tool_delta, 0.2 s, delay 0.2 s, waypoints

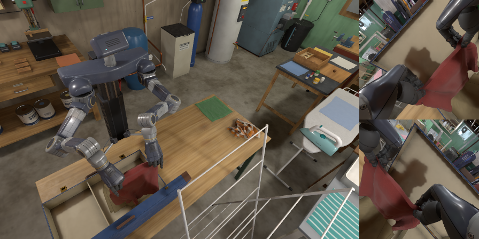R -207 878 386, 0 100 0, 82 0 -57, 2, tips 15 33 124, 21 50 126, 2 50 126, -13 48 122, -28 87 110. L -70 877 494, -1 100 0, -36 0 93, 0, tips 17 -35 124, 21 -51 126, 3 -49 126, -13 -47 122, -28 -87 110. Base. Camera 1235, 6 73 68, 100 -9 0

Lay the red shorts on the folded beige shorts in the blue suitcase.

R495510530500500498498t505540480i497477488m503488493r500500500l500501500 L499489530500500500500t503462481i497522489m502512493r500500501l501497499 B500500500
